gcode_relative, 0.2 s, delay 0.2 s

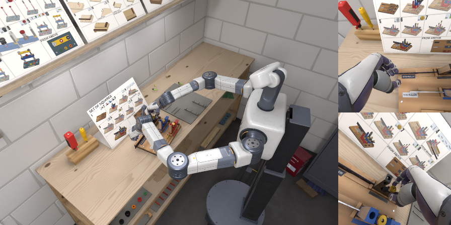R 697 -62 90, 0 -1 -100, 100 -9 0, 10, tips 13 29 124, 16 63 125, 6 44 68, -9 40 61, -21 39 55. L 690 152 148, -13 -40 -91, -94 -25 24, 18, tips 15 -31 124, 21 -64 125, 4 -63 125, -12 -64 122, -27 -66 110. Base. Camera 172 970 1253, 26 -67 -70, -93 -36 -1

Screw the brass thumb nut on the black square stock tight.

T1 G91 G1 X-0.4 Y-0.7 Z0.3 A0.2 B-0.1 C16.2 S13.6
T1 M100 (thumb) 0.6 -0.6 1.0
T1 M100 (index) -0.9 1.4 1.0
T1 M100 (middle) 0.1 -0.1 0.9
T1 M100 (ring) 0.0 0.0 1.6
T2 G91 G1 X0.0 Y0.0 Z0.0 A0.0 B0.0 C0.0 S18.3
